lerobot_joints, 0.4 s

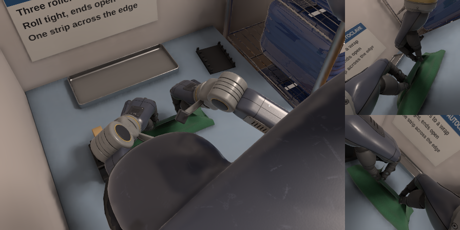R joints -16 11 -19 98 -13 -67 23, 481 2 906, 13 3 -99, 97 22 14, 0, tips 10 43 125, 17 51 126, 6 46 63, -10 43 56, -22 42 51. L joints -15 3 17 100 40 -61 -50, 487 89 905, 25 -23 -94, -71 62 -34, 0, tips 16 -41 125, 26 -50 126, 8 -50 126, -10 -43 56, -22 -42 51. Torso joints 660. Base. Camera -54 265 1643, 57 -25 -78, -44 -90 -3
{"right_j1.pos": -15.5, "right_j2.pos": 10.8, "right_j3.pos": -18.7, "right_j4.pos": 98.2, "right_j5.pos": -13.2, "right_j6.pos": -66.7, "right_j7.pos": 23.3, "right_grip.pos": 0, "right_thumb_x.pos": 10.2, "right_thumb_y.pos": 43.0, "right_thumb_z.pos": 125.1, "right_index_x.pos": 16.6, "right_index_y.pos": 51.1, "right_index_z.pos": 125.5, "right_middle_x.pos": 6.1, "right_middle_y.pos": 45.7, "right_middle_z.pos": 62.8, "right_ring_x.pos": -10.1, "right_ring_y.pos": 42.6, "right_ring_z.pos": 55.7, "right_little_x.pos": -21.8, "right_little_y.pos": 41.6, "right_little_z.pos": 51.0, "left_j1.pos": -14.7, "left_j2.pos": 2.6, "left_j3.pos": 16.8, "left_j4.pos": 99.7, "left_j5.pos": 40.4, "left_j6.pos": -61.4, "left_j7.pos": -50.1, "left_grip.pos": 0, "left_thumb_x.pos": 16.3, "left_thumb_y.pos": -40.9, "left_thumb_z.pos": 125.2, "left_index_x.pos": 25.9, "left_index_y.pos": -49.8, "left_index_z.pos": 125.6, "left_middle_x.pos": 8.4, "left_middle_y.pos": -50.0, "left_middle_z.pos": 126.3, "left_ring_x.pos": -10.0, "left_ring_y.pos": -42.9, "left_ring_z.pos": 55.9, "left_little_x.pos": -21.8, "left_little_y.pos": -41.6, "left_little_z.pos": 51.1, "t1.pos": 659.9, "forward.pos": 0.0, "left.pos": 0.0, "turn_left.pos": 0.0}

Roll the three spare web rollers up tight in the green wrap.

{"right_j1.pos": -15.2, "right_j2.pos": -0.7, "right_j3.pos": -19.3, "right_j4.pos": 101.3, "right_j5.pos": -22.6, "right_j6.pos": -49.6, "right_j7.pos": 26.6, "right_grip.pos": 0, "right_thumb_x.pos": 17.4, "right_thumb_y.pos": 68.3, "right_thumb_z.pos": 115.5, "right_index_x.pos": 21.4, "right_index_y.pos": 28.2, "right_index_z.pos": 115.0, "right_middle_x.pos": 6.2, "right_middle_y.pos": 45.5, "right_middle_z.pos": 62.5, "right_ring_x.pos": -10.1, "right_ring_y.pos": 42.5, "right_ring_z.pos": 55.8, "right_little_x.pos": -21.2, "right_little_y.pos": 40.8, "right_little_z.pos": 51.3, "left_j1.pos": -14.5, "left_j2.pos": -3.6, "left_j3.pos": 16.9, "left_j4.pos": 100.1, "left_j5.pos": 48.0, "left_j6.pos": -54.4, "left_j7.pos": -55.9, "left_grip.pos": 0, "left_thumb_x.pos": 17.8, "left_thumb_y.pos": -65.7, "left_thumb_z.pos": 114.7, "left_index_x.pos": 20.5, "left_index_y.pos": -37.9, "left_index_z.pos": 120.6, "left_middle_x.pos": 4.5, "left_middle_y.pos": -37.0, "left_middle_z.pos": 118.8, "left_ring_x.pos": -10.1, "left_ring_y.pos": -43.2, "left_ring_z.pos": 55.7, "left_little_x.pos": -21.4, "left_little_y.pos": -41.6, "left_little_z.pos": 51.0, "t1.pos": 659.9, "forward.pos": -0.2, "left.pos": -0.1, "turn_left.pos": 0.0}
